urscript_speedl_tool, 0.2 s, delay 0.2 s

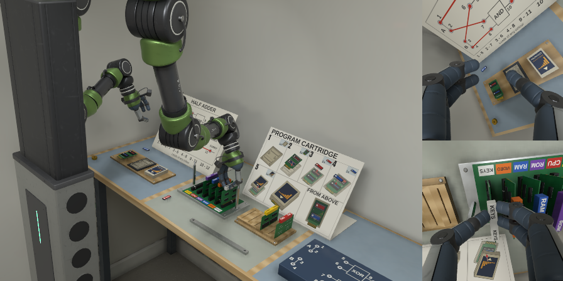R 110 849 1498, -6 100 7, -70 -9 71, 5, tips 0 -11 144, 12 11 146, -12 11 146. L -243 680 1774, 36 74 56, 13 56 -82, 37, tips 0 28 146, 12 -26 147, -12 -26 147. Base. Camera 1754, 2 41 91, 100 -5 0

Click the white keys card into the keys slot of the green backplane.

speedl(in_tool([0.001, -0.001, 0.008, 0.03, 0.00, 0.00]), a=5) # right
rq_move(255) # right
set_thumb([0.000, 0.005, -0.008]) # right
set_index([0.000, 0.006, 0.009]) # right
set_middle([0.000, 0.000, 0.000]) # right
speedl(in_tool([0.000, 0.000, 0.000, 0.00, 0.00, 0.00]), a=5) # left
rq_move(181) # left
set_thumb([0.000, 0.000, 0.000]) # left
set_index([0.000, 0.000, 0.000]) # left
set_middle([0.000, 0.000, 0.000]) # left
set_base([0.000, 0.000, 0.00])
